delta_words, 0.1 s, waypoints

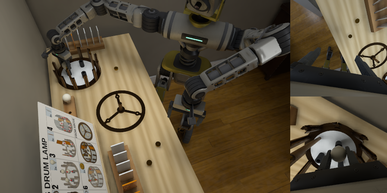R -438 884 843, 0 100 0, -84 0 55, 43. L 185 723 408, 0 100 0, -95 0 31, 110. Base. Camera 969, 3 81 58, 100 -4 0

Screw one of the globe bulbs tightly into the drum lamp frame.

R left 1 up 1 cw 5 close 10 L left 1 B500500500
